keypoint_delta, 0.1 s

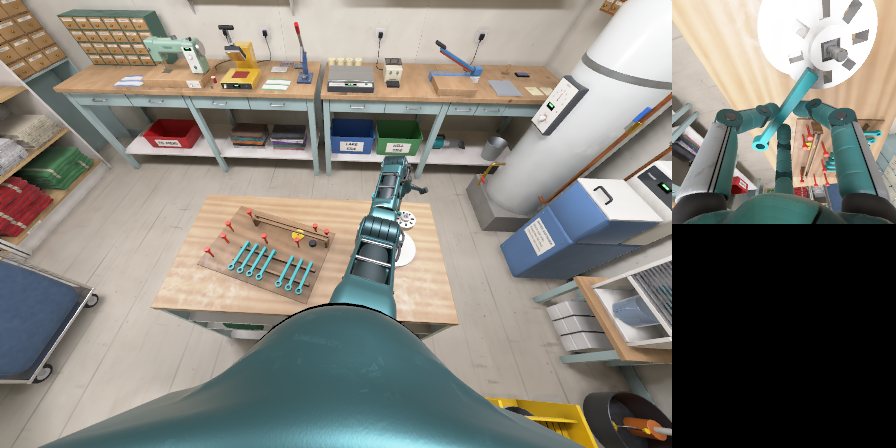R 205 672 564, -8 100 3, -74 -4 -67, 22, tips 0 -16 152, 18 10 152, -19 11 153. Base. Head 3 55. Camera 1697, 0 82 58, 100 0 0

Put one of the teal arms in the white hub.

R500500500504501503497500497t500500499i502501500m499501499 B500500500 E501500
